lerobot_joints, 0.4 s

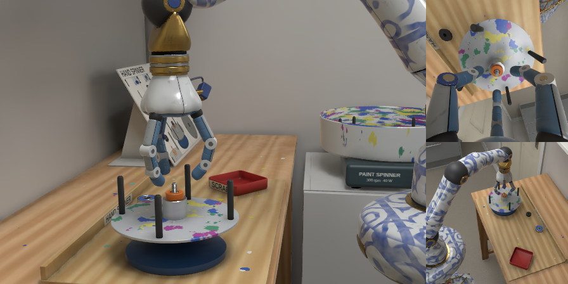R joints -1 30 22 85 -11 67 -97, 542 142 146, -1 1 -100, -51 86 1, 54, tips 0 -35 147, 30 17 146, -31 18 147. Torso joints 515. Camera 436 918 351, 6 -98 -20, -100 -5 -2
{"j1.pos": -1.1, "j2.pos": 30.0, "j3.pos": 21.5, "j4.pos": 85.1, "j5.pos": -10.9, "j6.pos": 67.2, "j7.pos": -96.5, "grip.pos": 38, "thumb_x.pos": 0.0, "thumb_y.pos": -35.2, "thumb_z.pos": 146.7, "index_x.pos": 30.4, "index_y.pos": 17.4, "index_z.pos": 146.1, "middle_x.pos": -30.8, "middle_y.pos": 17.6, "middle_z.pos": 146.9, "t1.pos": 515.2}

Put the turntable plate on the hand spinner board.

{"j1.pos": -1.3, "j2.pos": 32.4, "j3.pos": 20.9, "j4.pos": 89.1, "j5.pos": -12.0, "j6.pos": 61.0, "j7.pos": -95.7, "grip.pos": 38, "thumb_x.pos": 0.0, "thumb_y.pos": -34.7, "thumb_z.pos": 146.2, "index_x.pos": 29.6, "index_y.pos": 16.9, "index_z.pos": 146.0, "middle_x.pos": -30.6, "middle_y.pos": 17.5, "middle_z.pos": 146.4, "t1.pos": 515.2}
